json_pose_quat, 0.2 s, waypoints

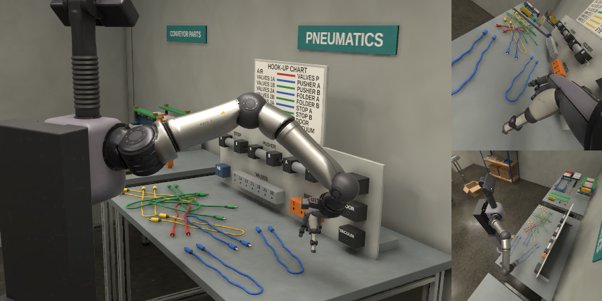R 283 -512 960, -14 16 -98, 76 65 0, 61, tips 13 -11 103, 13 89 104, 5 37 63, -9 34 56. Base. Camera -903 -959 1488, 84 49 -23, 50 -86 1
{"arm": {"position": [0.283, -0.512, 0.960], "rotation": [0.095, -0.416, -0.903, -0.043], "gripper": 0.061, "thumb": [0.013, -0.011, 0.103], "index": [0.013, 0.089, 0.104], "middle": [0.005, 0.037, 0.063], "ring": [-0.009, 0.034, 0.056]}, "base": [0.000, 0.000, 0.000]}

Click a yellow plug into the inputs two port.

{"arm": {"position": [0.285, -0.513, 0.953], "gripper": 0.048, "thumb": [0.013, -0.001, 0.103], "index": [0.013, 0.079, 0.103]}}
